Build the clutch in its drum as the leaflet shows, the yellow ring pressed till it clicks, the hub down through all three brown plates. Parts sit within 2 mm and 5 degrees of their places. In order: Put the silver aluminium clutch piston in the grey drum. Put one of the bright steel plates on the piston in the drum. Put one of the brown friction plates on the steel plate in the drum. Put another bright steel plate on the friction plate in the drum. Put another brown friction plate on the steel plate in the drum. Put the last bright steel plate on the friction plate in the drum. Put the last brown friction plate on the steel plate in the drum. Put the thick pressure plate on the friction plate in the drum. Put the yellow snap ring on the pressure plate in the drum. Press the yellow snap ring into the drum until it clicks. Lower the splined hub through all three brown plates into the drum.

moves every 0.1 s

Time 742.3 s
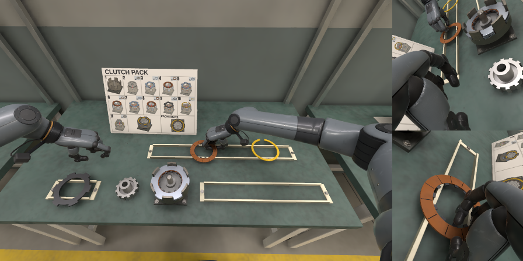C548 R522656364500600500401500516008t517528608i525561609m506544572r487540564e597571300 L414626331500600500406500466023t518481608i526426609m506456574r487459567e373555242

R500493500
R501485500
R500479500500500500500
R500479499
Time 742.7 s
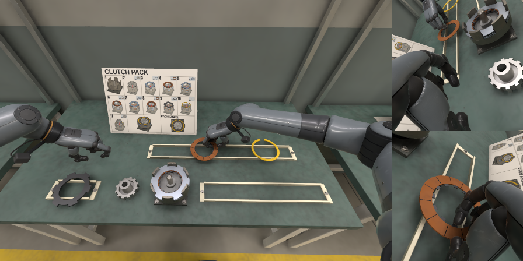C548 R522651364500600500401500516008t517528608i525561610m506544572r487540564e598568299 L414626331500600500406500466023t518481608i526426609m506456574r487459567e373555242

R500485500
R500495500
hold
hold
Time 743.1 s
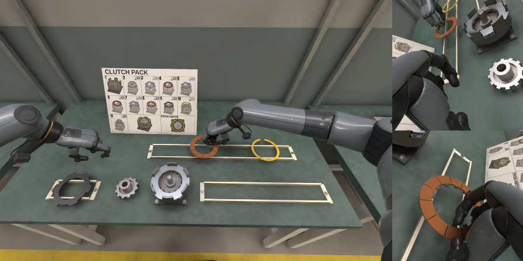C548 R522648364500600500401500516008t517528608i525561610m506544572r487540564e599567299 L414626331500600500406500466023t518481608i526426609m506456574r487459567e373555242

hold
hold
R499490497499501501500
R496480494499501502500
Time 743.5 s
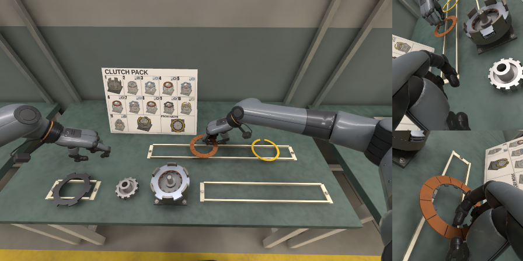C548 R522645363499600499401499517008t517528608i525561610m506544572r487540564e600566299 L414626331500600500406500466023t518481608i526426609m506456574r487459567e373555242

R491475486499502504500
R484475475499503505500e513484492
R477482465499504506500
R472490459498504506500
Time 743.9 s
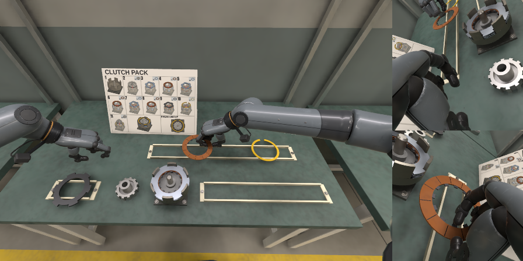C548 R513637351491600499403492522008t517528608i525561610m506544572r487540564e605561296 L414626331500600500406500466023t518481608i526426609m506456574r487459567e373556242

R471495456497504506500
R470495456498504506500
R470495456498504507500
R470494456498504507500
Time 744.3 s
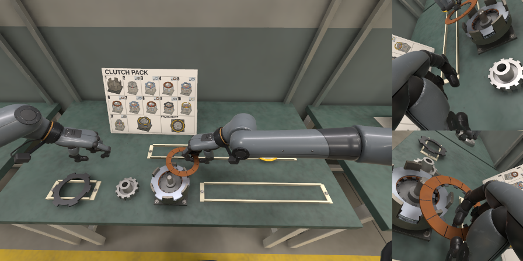C548 R500634332482598496405484528008t517528608i525561610m506544572r487540564e608562292 L414626331500600500406500466023t518481608i526426609m506456574r487459567e373556242

R473495460498504506500
R476496466499504506500
R483502477
R491508486499501503500
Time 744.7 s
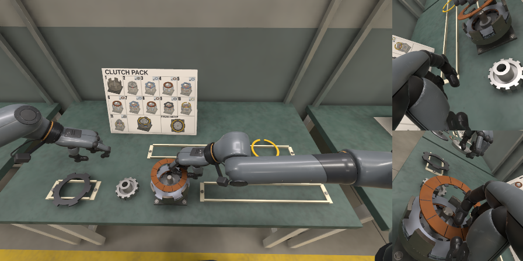C548 R491634320476597496408479532008t517528608i525561610m506544572r487540564e608573288 L414626331500600500406500466023t518481608i526426609m506456574r487459567e373556242

R496507494
hold
hold
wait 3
R500500501
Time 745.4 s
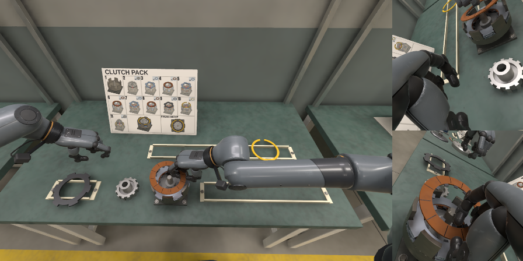C548 R490636319475597495408478533008t517528608i525561610m506544572r487540564e608576287 L414626331500600500406500466023t518481608i526426609m506456574r487459567e373556242

hold
hold
R501500500
hold
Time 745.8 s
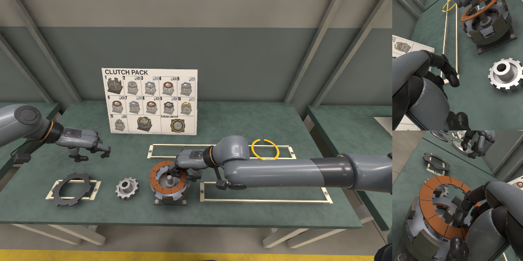C548 R490636319475597495408478533008t517528608i525561610m506544572r487540564e608576287 L414626331500600500406500466023t518481608i526426609m506456574r487459567e373556242

R500500500
R500502501501501500500
R502506502
R502510502
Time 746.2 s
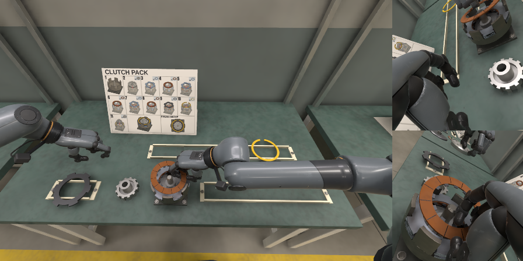C548 R491638320475597496408478533008t517528608i525561610m506544572r487540564e608577287 L414626331500600500406500466023t518481608i526426609m506456574r487459567e373556242

R502511501
R501510500500500500500
R501509500
R501506500
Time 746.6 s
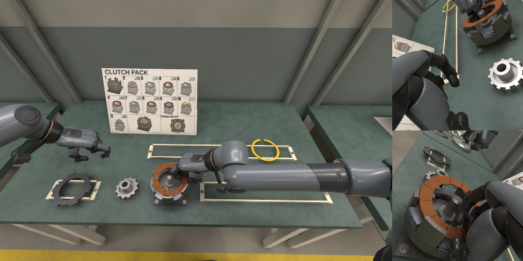C548 R491642320475597496408478533008t517528608i525561610m506544572r487540564e607579286 L414626331500600500406500466023t518481608i526426609m506456574r487459567e373556242

hold
R500501500t501502499i500497498
Rt501500500i500499500
Rt500499500i500501500
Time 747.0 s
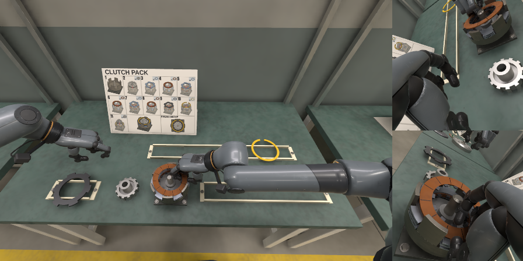C548 R491642320475597496408478533008t517528608i525561610m506544572r487540564e607579286 L414626331500600500406500466023t518481608i526426609m506456574r487459567e373556242

Rt500498500i500502500
Rt499496501i500503500
Rt500496501i501503500
Rt500496501
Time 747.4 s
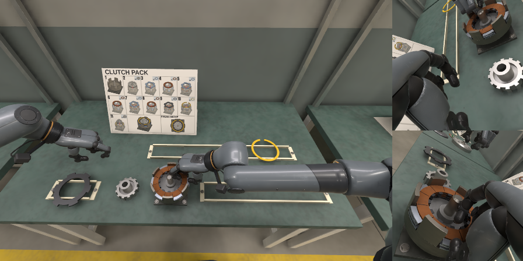C548 R491642320475597496408478533013t517525608i525564610m506544572r487540564e607579286 L414626331500600500406500466023t518481608i526426609m506456574r487459567e373556242

Rt500497500
Rt500497500
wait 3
Ri500500499 Lt500500501i500499502m500500501
Rt500500501 Lt499505507i500493510m500499512
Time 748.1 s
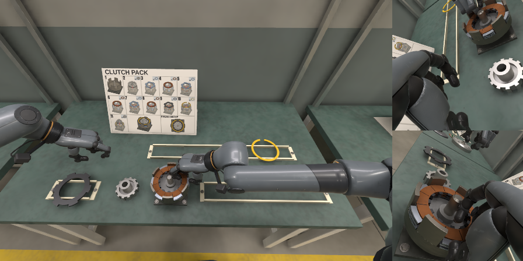C548 R491642320475597496408478533016t517522608i526565610m506544572r487540564e607579286 L414626331500600500406500466024t518481608i527425610m506456575r487459567e373556242

Lt499515514i501481515m500489532
Rt500501500 Lt499526513i502474512m500460546
Lt500525507i502479505m500440537
Li501490501m500454519
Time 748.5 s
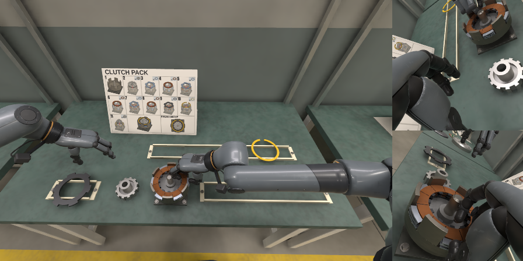C548 R491642320475597496408478533015t517523608i526565609m506544572r487540564e607579286 L414626331500600500406500466086t516507623i529398624m506412625r487459567e373556242

Li500496500m500470503
Lt500504499i500497499m500488499
hold
Rt500500501
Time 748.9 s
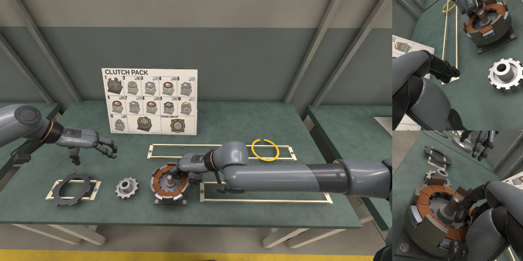C548 R491642320475597496408478533015t517523608i526565609m506544572r487540564e607579286 L414626331500600500406500466096t516513622i529397625m506393624r487459567e373556242

hold
hold
R501489500 L492503497500502500500t500489502i500502500m500505500
R505478500500500499500t500498500i500504500 L483506494500504500500t500483502i499508500m500511500
R516474505t500500499m500500502r500500502 L473510491500507500500t500483501i499510500m500513500
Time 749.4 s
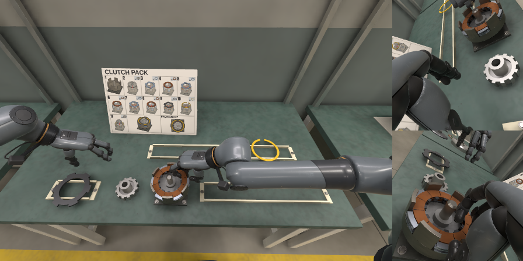C548 R493636320476597496408479533016t517523608i526566609m506544572r487540564e609576286 L409628329500600500404500471082t516501624i528404626m506400624r487459567e373556241

R529477511500499498500t500501499 L464513488500509500500t500487500i499508499m500512500e500501499
R540486517500499497500m500500502r500500502 L459515486500511500500t500488500i499507499m500512500
R548494520501498496500m500500502 L455516485500512501500t500490500i499510499m500512500
R552498522501498496500t500501500r500500501 L454517484499512501500t500490500i499511500m500512500
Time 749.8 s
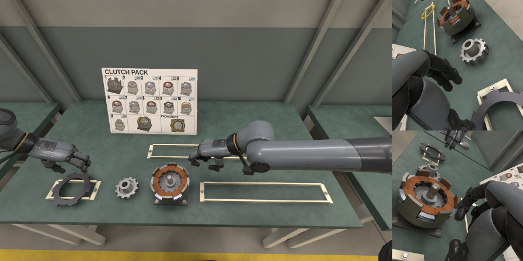C548 R512631327480598497407482531016t517524608i526569609m506544574r487540566e616557283 L391634323500600501401500487055t517487623i527415624m506415624r487459567e373557240

R551498522500499496500 L455517484499511500500t500494500i499512500m500512500
R550497522500499496500 L458518486500510500500i500505500m500505500
R551497522500498496500 L464518488500508501500t500498500i500505500m500505500
R551497522500498496500 L474517491499505501500t500498500i500502500m500501500
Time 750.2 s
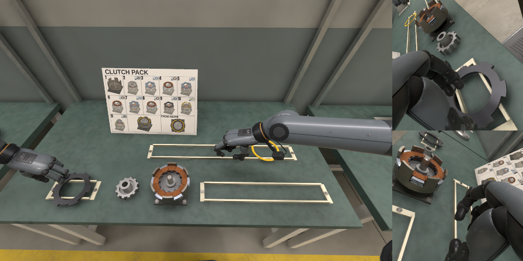C548 R534629337485599498405486530016t517524608i526569609m506544575r487540567e620548276 L374642317501600500400501500042t517482624i526424625m506424624r487459567e374563242

R552498522500498496500e505492489 L483515494t501486498i499508499m500507498r500500498
R552498522501498496500e503492492 L492509497500501501500t500499500i500501500m500501500r500501500
R551497522501499496500 L497503499
R551497522500499496500 Lr500500501
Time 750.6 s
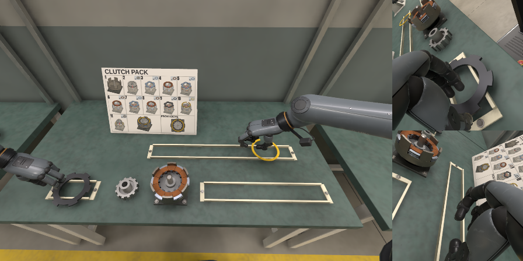C548 R556628346490600499404491528015t517524608i526569609m506544575r487540567e622545272 L371645316500600500400500502037t517479623i526426625m506426624r487460566e374566243

R551497522500499496500
R551498522500498496500
R551498522501498496500
R549498521501499496500
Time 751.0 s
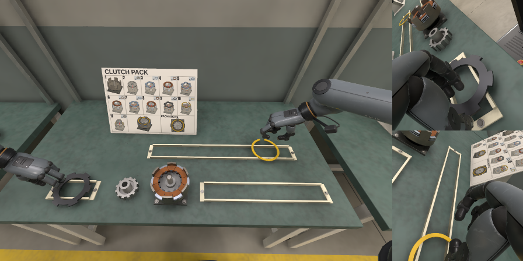C548 R578627355496600500403496525015t517524608i526569609m506544575r487540567e621546273 L371645316500600500400500502039t517481624i526425625m506425624r487460567e374566243

R545498519500499496500e496504508
R536498516500499497500e495502509
R525498511501500497500
R513499506500500498500
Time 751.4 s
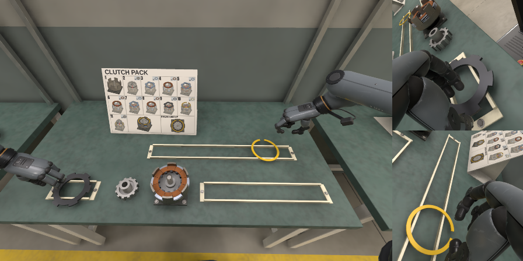C548 R593626361500600500403500525015t517524608i526569609m506544575r487540567e620548276 L371645316500600500400500502039t517481624i526425625m506425624r487460567e374566243

hold
R500500500 L500500500
hold
L500501500
L501507500
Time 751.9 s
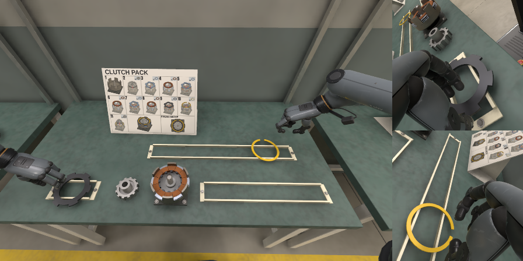C548 R593626361500600500403500524015t517524608i526569609m506544575r487540567e620548277 L371645316500600500400500502039t517481624i526425625m506425624r487460567e374566244

L501513500
L501516500
L500515500
L500512500
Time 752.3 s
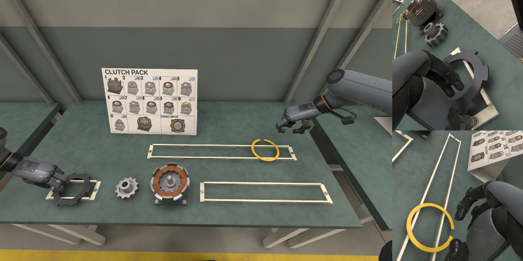C548 R593626361500600500403500524015t517524608i526569609m506544575r487540567e620548277 L371652316500600500400500502039t517481624i526425625m506425624r487460567e375570245

L500508500
L500504500
hold
hold
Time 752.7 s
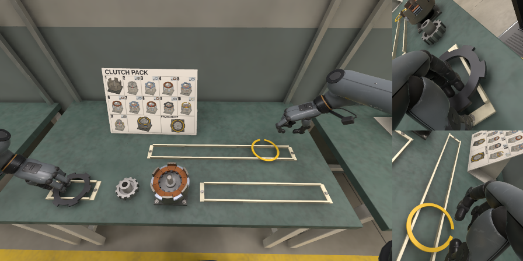C548 R593626361500600500403500524015t517524608i526569609m506544575r487540567e620548277 L371654316500600500400500502039t517481624i526425625m506425624r487460567e376571245

Lt500496500i500503500m500502500
Lt500494500i500505500m500505500
hold
Lt500495500i500505500m500505500
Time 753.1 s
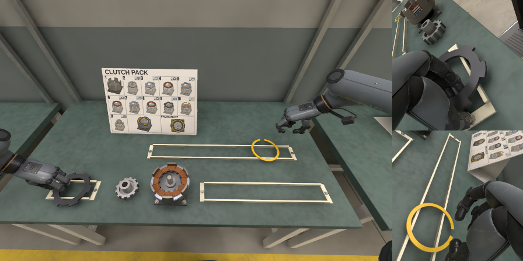C548 R593626361500600500403500524015t517524608i526569609m506544575r487540567e620548277 L371654316500600500400500502029t517476624i526430625m506429624r487460567e376571245

Lt500496500i500505500m500505500
Lt500496500i500505500m500499500
Lt500496500i500505500
Lt500496500i500501500m500498500
